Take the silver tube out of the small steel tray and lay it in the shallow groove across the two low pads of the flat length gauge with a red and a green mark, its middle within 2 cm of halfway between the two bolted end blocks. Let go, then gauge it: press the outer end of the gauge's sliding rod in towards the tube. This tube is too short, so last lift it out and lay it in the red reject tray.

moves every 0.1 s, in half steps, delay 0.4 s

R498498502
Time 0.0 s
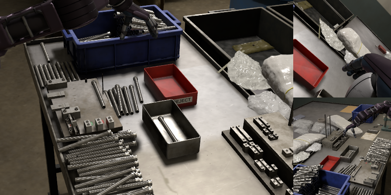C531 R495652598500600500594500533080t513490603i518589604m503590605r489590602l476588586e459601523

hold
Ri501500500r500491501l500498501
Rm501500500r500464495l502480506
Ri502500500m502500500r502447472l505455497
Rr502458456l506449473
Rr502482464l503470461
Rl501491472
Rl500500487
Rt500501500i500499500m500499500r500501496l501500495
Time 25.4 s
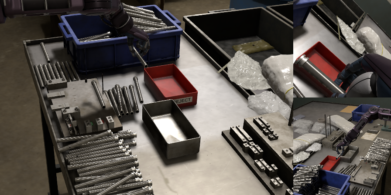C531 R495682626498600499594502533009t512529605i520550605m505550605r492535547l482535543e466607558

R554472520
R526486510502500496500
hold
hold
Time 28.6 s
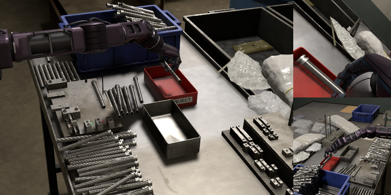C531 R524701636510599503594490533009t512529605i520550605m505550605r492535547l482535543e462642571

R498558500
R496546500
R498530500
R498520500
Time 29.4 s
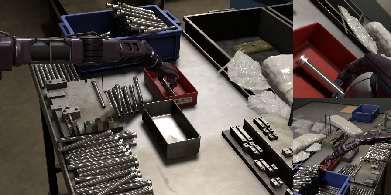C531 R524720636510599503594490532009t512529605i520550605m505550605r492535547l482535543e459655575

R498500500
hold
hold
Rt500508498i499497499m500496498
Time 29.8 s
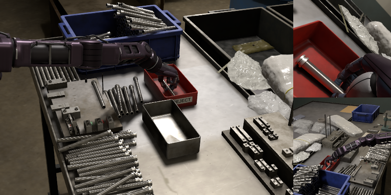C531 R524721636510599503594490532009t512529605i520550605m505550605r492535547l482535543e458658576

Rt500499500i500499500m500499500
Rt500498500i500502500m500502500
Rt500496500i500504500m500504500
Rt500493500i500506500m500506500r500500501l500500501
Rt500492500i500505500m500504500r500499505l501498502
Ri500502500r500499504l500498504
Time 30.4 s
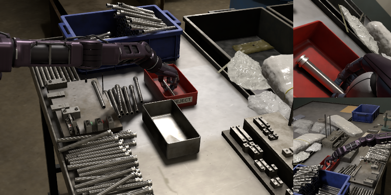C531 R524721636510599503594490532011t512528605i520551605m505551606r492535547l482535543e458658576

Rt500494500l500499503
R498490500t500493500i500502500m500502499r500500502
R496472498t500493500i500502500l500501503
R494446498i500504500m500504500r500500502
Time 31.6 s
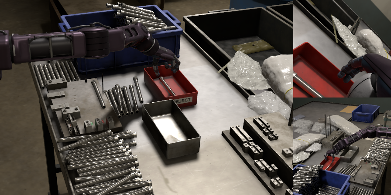C531 R520701634510599503594489532051t512508604i520571605m505572605r492534555l482533550e464644566

hold
hold
hold
hold
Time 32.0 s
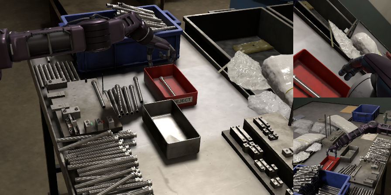C531 R515692632510599503594489532059t512503604i520575605m505576605r492534555l482533550e465636561

hold
hold
hold
hold
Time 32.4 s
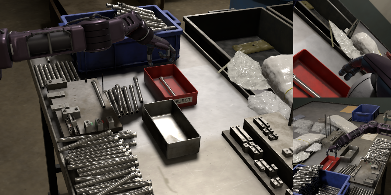C531 R515692633510599503594490532059t512503604i520575605m505576605r492534555l482533550e465636561

hold
hold
hold
hold
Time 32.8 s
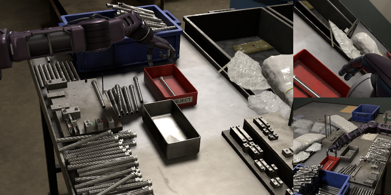C531 R515692632510599503594490532059t512503604i520575605m505576605r492534555l482533550e465636561

done
